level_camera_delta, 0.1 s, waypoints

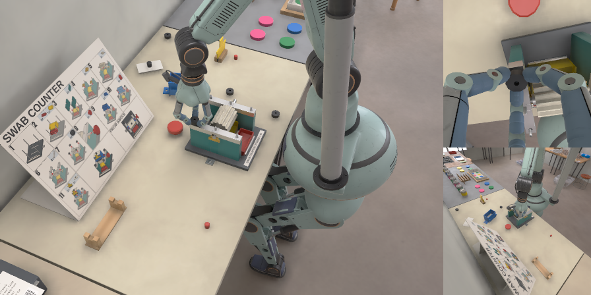R -59 892 847, 0 100 0, 90 0 44, 19, tips 0 -18 145, 14 8 145, -16 9 146. Base. Camera 1013, 2 77 64, 100 -2 0

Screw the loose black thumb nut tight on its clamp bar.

R500498499500483500486t500502499i497498499m503497498 B499500500
